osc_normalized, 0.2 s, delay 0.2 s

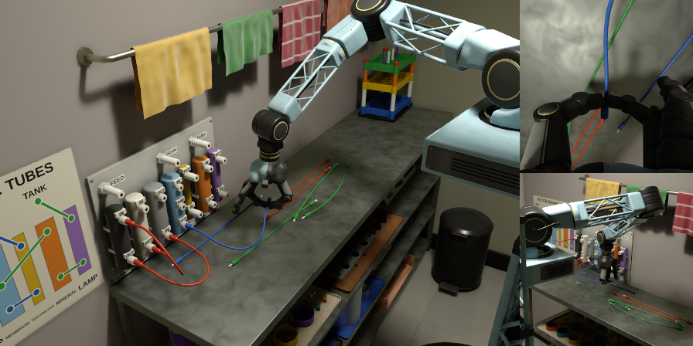R 647 241 81, 7 3 -100, 84 53 7, 0, tips 0 -15 158, 30 95 177, 0 8 158, -30 95 176. Base. Camera -221 1161 867, 62 -64 -46, -73 -68 -4

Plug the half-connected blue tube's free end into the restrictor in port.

[0.038, 0.251, 0.075, 0.003, -0.024, 0.415, 1.00, 0.000, 0.000, 0.000, 0.000, 0.000, 0.000, 0.000, 0.000, 0.000, 0.000, 0.000, 0.000, 0.000, 0.000, 0.000]
